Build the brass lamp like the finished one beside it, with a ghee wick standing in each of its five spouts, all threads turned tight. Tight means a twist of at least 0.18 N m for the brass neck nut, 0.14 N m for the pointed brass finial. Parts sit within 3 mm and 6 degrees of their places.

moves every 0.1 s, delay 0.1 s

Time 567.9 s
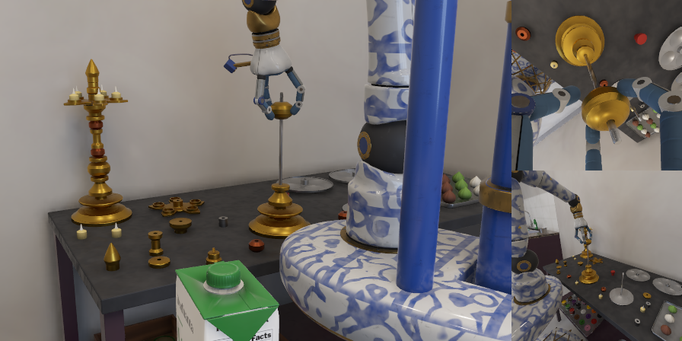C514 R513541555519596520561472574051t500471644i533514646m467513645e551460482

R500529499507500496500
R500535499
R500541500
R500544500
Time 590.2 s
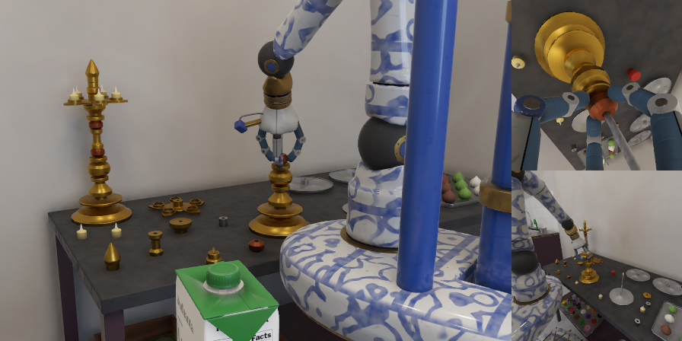C514 R514568555507591541515459590028t500482643i523510645m478508645e554460484

Rt500493502i505505501m494506501
Ri503502501m498502501
Ri501500500
hold
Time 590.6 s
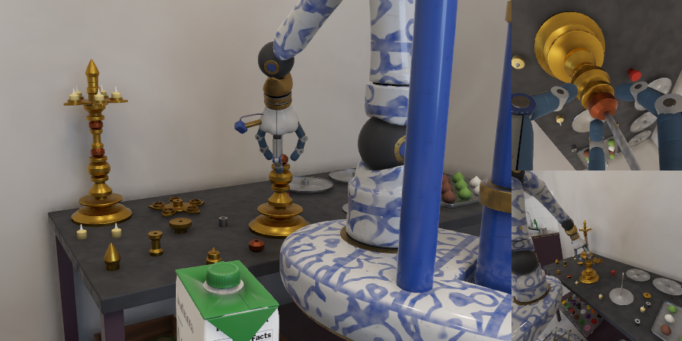C514 R514568555507591541515459590049t500467647i528516647m472516647e554460484

hold
R500492499
R499485496
R497486485
R492490473500502500500t500503500i498499501m502499500
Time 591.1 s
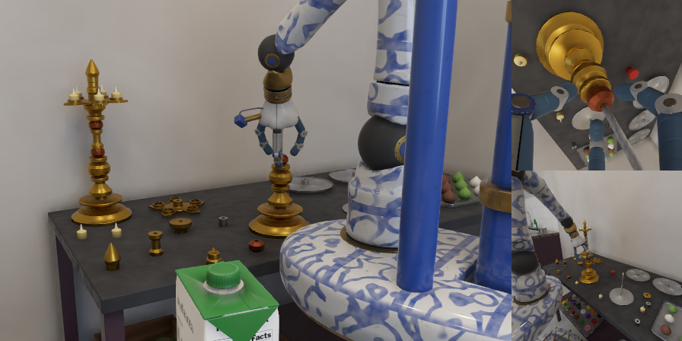C514 R514564554507591541516459590049t500467647i528516646m472516647e559460485

R480494470500507500500t500504499i496498499m505497498
R466498472500513500500t500502500i498499500m502499500
R453504473499519499500
R447509474499523500500e414510459
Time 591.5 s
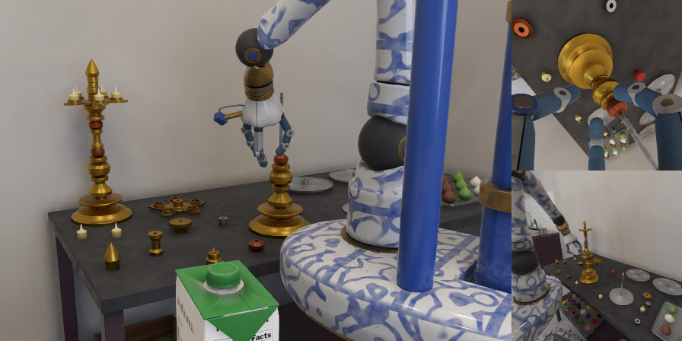C514 R503562542513591539528459587043t500470647i526515646m475515646e558460484

R444517476499524501500e412521456
R445523477499523501500e417533461
R447528478499523501500e425541469
R447529478499524501500e434546476
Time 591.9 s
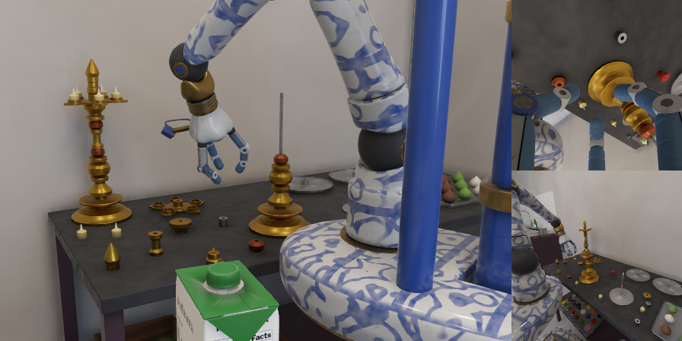C514 R480570531526591532556459572044t500470647i526515647m474515647e521468467

R448529478499524501500e442549484
R448528479499523501500e450551490
R452526480499522502500
R457523483499520502500
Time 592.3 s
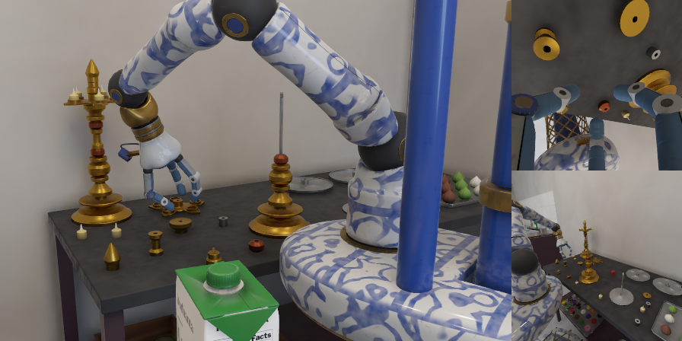C514 R458582521535591521578459548044t500470647i526515647m474515647e495490459

R468517488499515501500e476536502
R478512492500510501500
R489506496
hold
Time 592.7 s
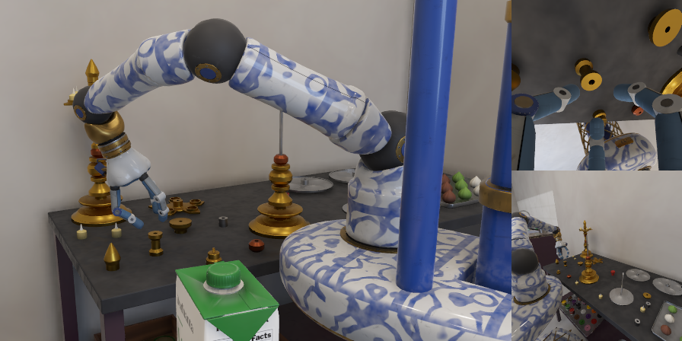C514 R445589516538592514586460532044t500470647i526515647m474515647e483505460

hold
hold
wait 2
R500499501
hold
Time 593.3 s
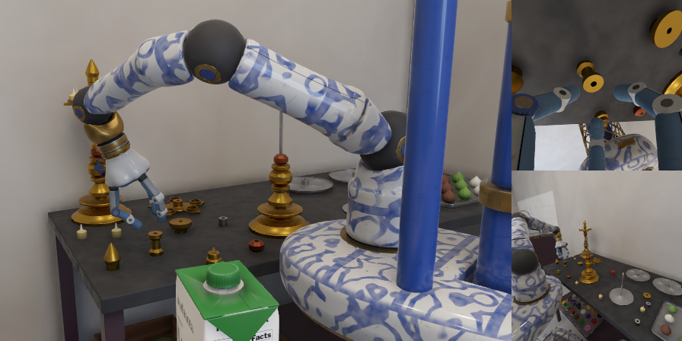C514 R445589516537592514586461532044t500470647i526515647m474515647e483506460

hold
hold
R499506501
R498513502
R497518502
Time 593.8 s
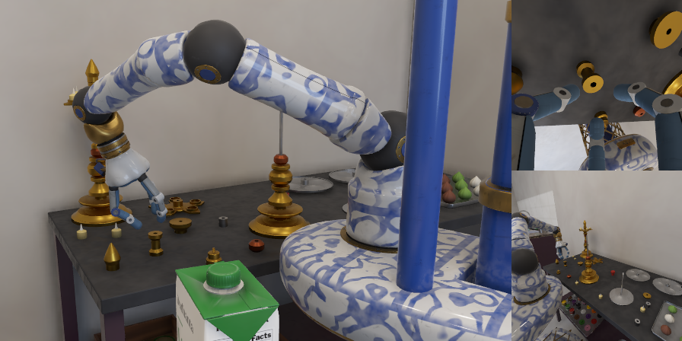C514 R445590516537592514586461532044t500470647i526515647m474515647e483506461

R497519502
R498518501
R500515500t500503500i498499500m503498500
R501509500t500509500i493496500m508495500
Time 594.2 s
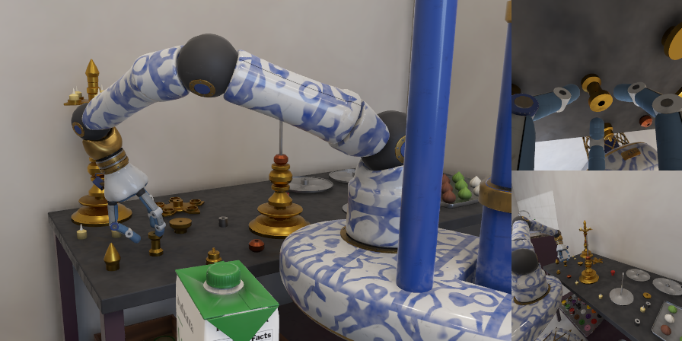C514 R443598517537592514586461532044t500470647i526515647m474515647e480512462

R500504500t500504500i497499500m503498500
Rt500505498i494497498m506496497
Rt500506497i491495496m510495495
Rt500507497i490494496m511494495
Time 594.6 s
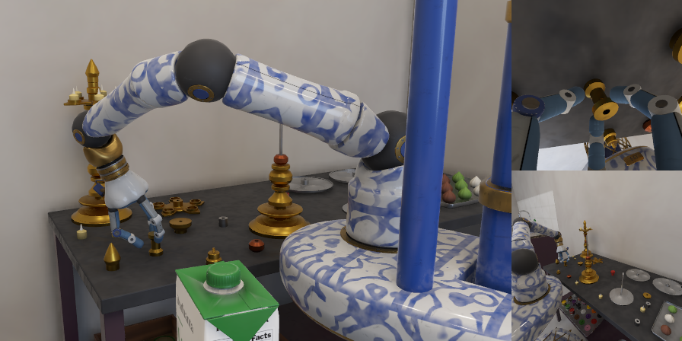C514 R443600517537592514586461532032t500476646i521512646m479512647e480513461

Rt500506498i490495496m510495496
Rt500503499
hold
Ri491498497
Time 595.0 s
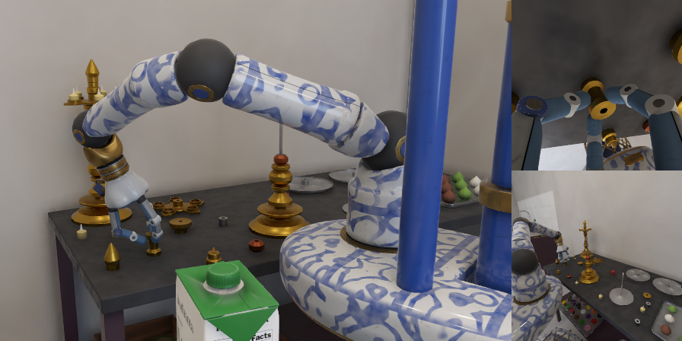C514 R444600517537592514586461532023t500484643i520508645m480508645e480513461

hold
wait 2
R500490500
R501480501
R503468502e508481502
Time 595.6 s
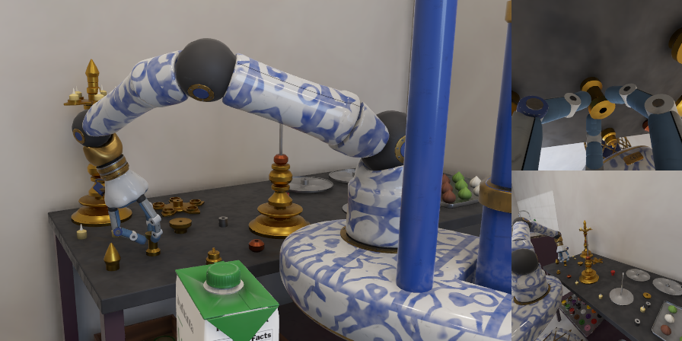C514 R443598517537592514586461532022t500484643i520508645m481507645e481511461

R507460504
R516457509
R525457513
R530457516e520469502
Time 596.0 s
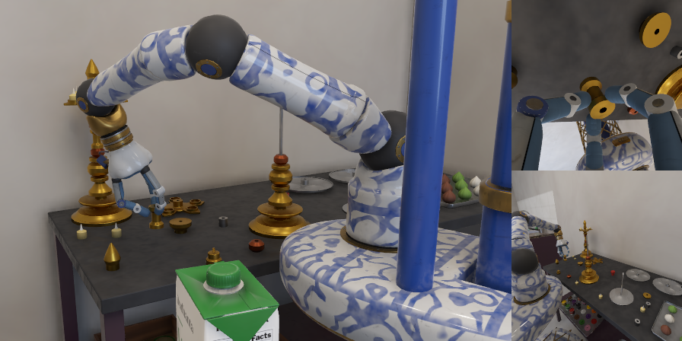C514 R447583519536592514586461532022t500484643i520508645m481507645e485503461

R531456517e521470504
R531456517e521473504
R530457517e522475505
R530457517e522476506
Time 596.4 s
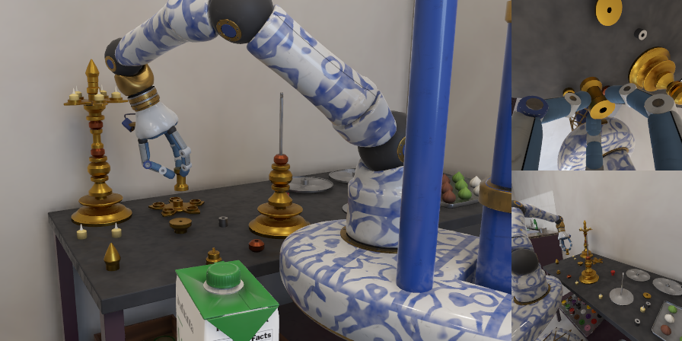C514 R460565526536592513587461532022t500484643i520508645m481507645e494489462

R531456517e522477506
R531456517e522479507
R531457517500500498500e522481508
R530457517e522483509
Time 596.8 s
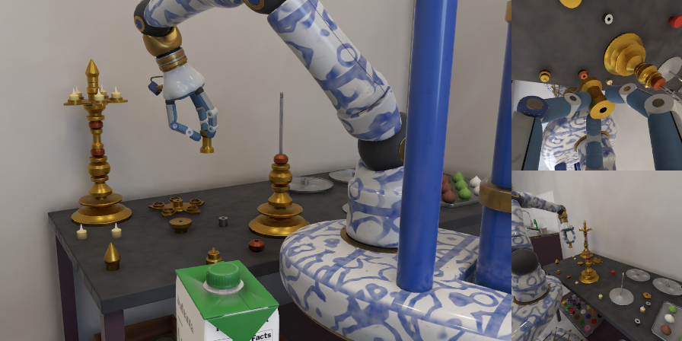C514 R474546533536592513587461532022t500484643i520508645m481507645e505479464

R530457517e522484509
R531457517501500499500e521486509
R532458518e521487509
R535464519e521488511
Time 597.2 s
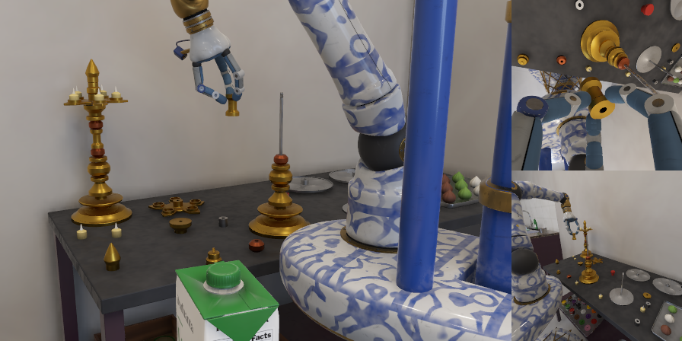C514 R487528540537592514586461532022t500484643i520508645m481507645e515471468

R539471522e521489511
R542484523e521490510
R541494522e520491509
R533498518e515494507
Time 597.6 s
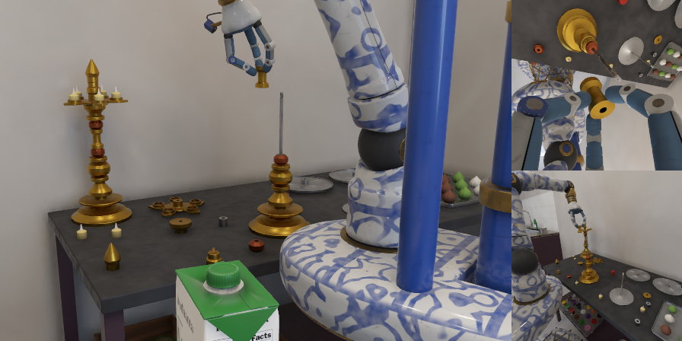C514 R504516549537592514586460532022t500484643i520508645m481507645e525466473

R523500513e510496505
R511501506e505498503
R503500502e501500501
Re499501500
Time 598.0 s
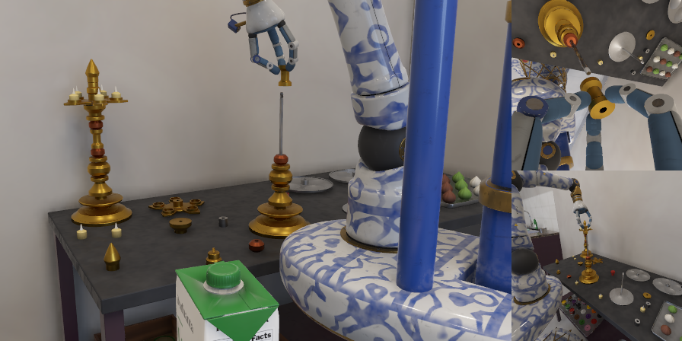C514 R515516555538592513586460532022t500484643i520508645m481507645e530464475

hold
hold
R496501503501500499500
R493504506
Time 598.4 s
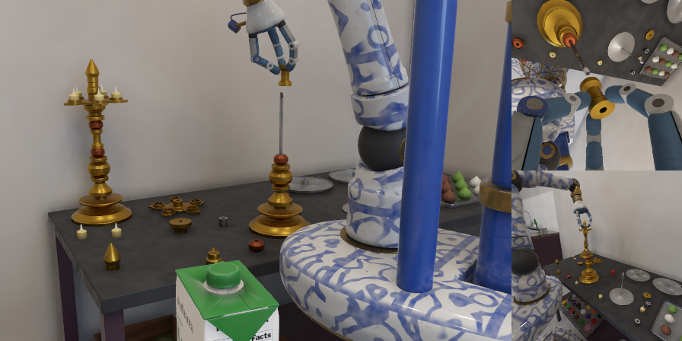C514 R515515555538592514586460532022t500484643i520508645m481507645e530464475

R495507505
R499508503
R500509500
R499511500
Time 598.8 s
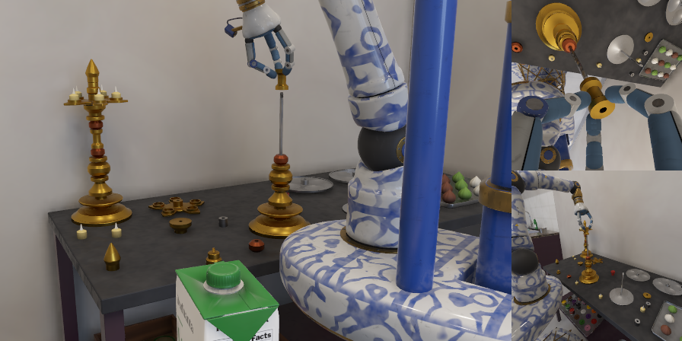C514 R513518557539591515586459531022t500484643i520508645m481507645e526466476

R499519500e500500500
R500528500
R500535500
R500540499500500499500
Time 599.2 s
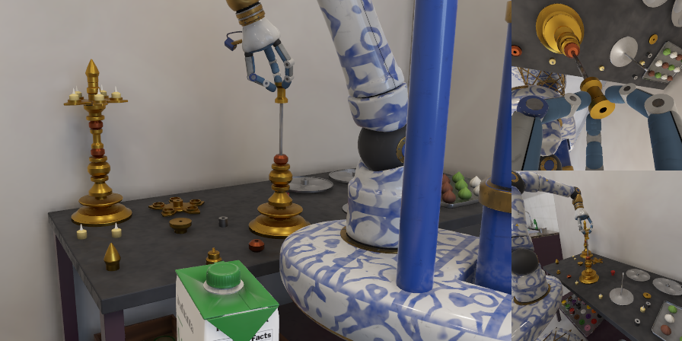C514 R513527557539591514585459531022t500484643i520508645m481507645e525466475

R500542500e486506500
R500541500501500499500e486506502
R500536500
R500528500
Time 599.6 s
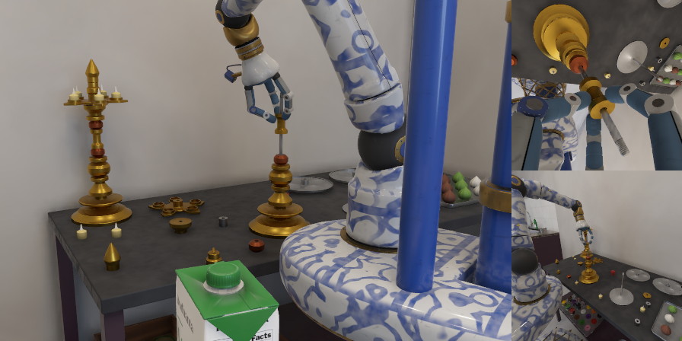C514 R513545557541590514585457531022t500484643i520508645m481507645e519469475

R500519500
R500513500
R499506500t500497501i495501498m505501498
R500502500t500491502i501504500m498505500
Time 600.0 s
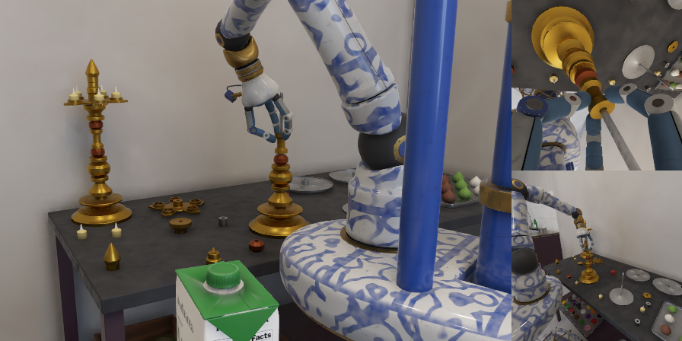C514 R513555557541590515585457531022t500484643i520507645m481507645e514471476

Rt500487503i506507501m494507501
Ri506507502m494508502
R500499500
Rm498502501
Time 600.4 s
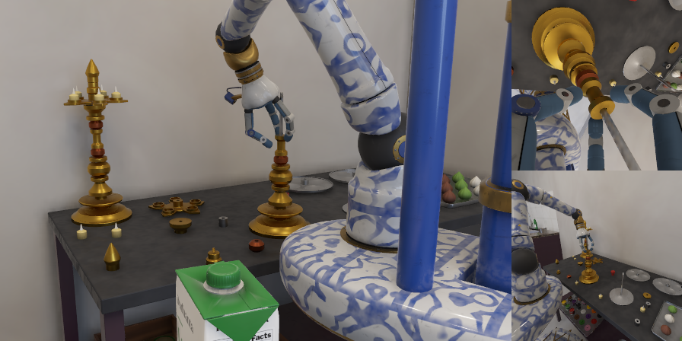C514 R513555557540590515585457531039t500472646i524513646m476513646e514471476

Rt500499500i501500500
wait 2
R491499496
R480499492t500499500i500501500
R470506486498502503500e492505498
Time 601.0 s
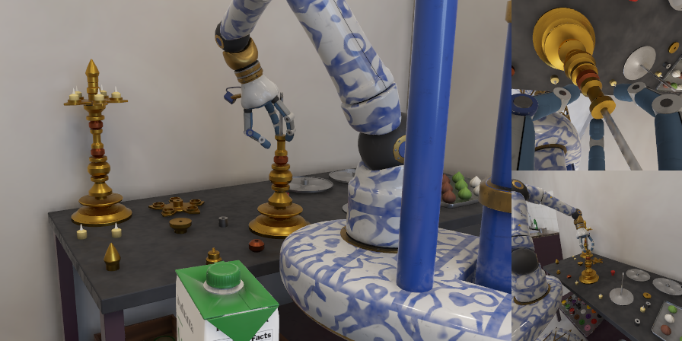C514 R512555557540590515585457531044t500470646i526515647m474515647e513472475

R464515480497504506500e493505499
R469528473496507510500
R478539467496509514500
R495544462496509516500
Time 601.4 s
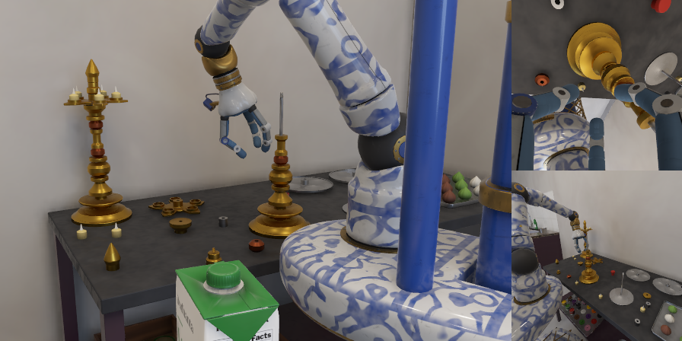C514 R498562548534594510590465527045t500469646i526516647m474515647e510474474

R509545459496509517500e527484497
R516543459497509516500e531483502
R515538463497508514500e526486505
R511529471498506511500e518491506
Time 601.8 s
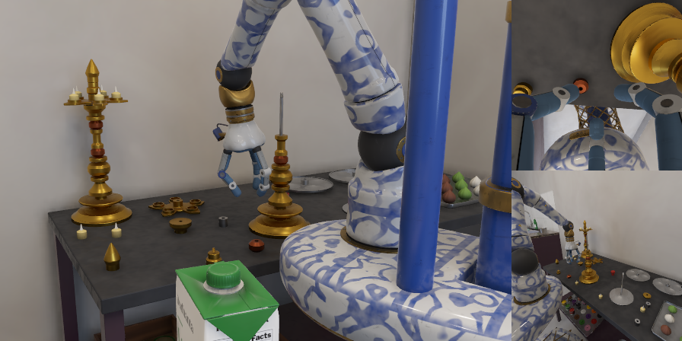C514 R498582531512599502598488516045t500469646i526516647m474515647e519469472

R508519481499504507500e511495506
R504509491499502503500
hold
R500500500
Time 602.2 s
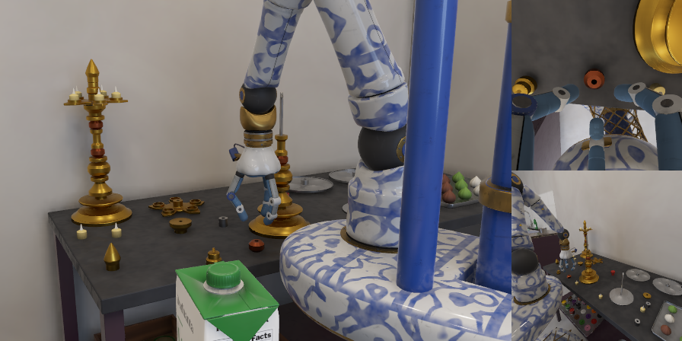C514 R501591522501600500600499509045t500469646i526516647m474515647e524467474

hold
R500501500
R499507501
R499513501
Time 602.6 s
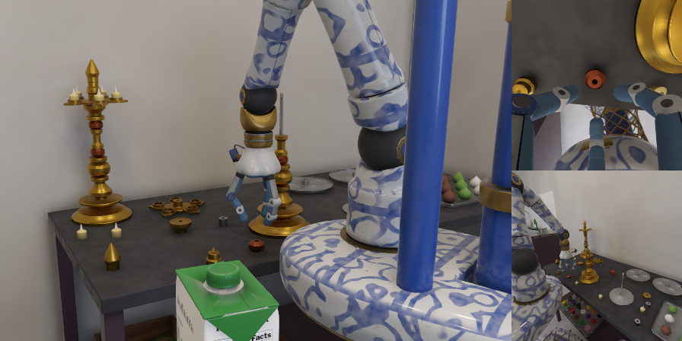C514 R501592522501600500600499509045t500469646i526516647m474515647e523467474

R498517501
R499518501
R499520501500500501500
R499520500e481512506
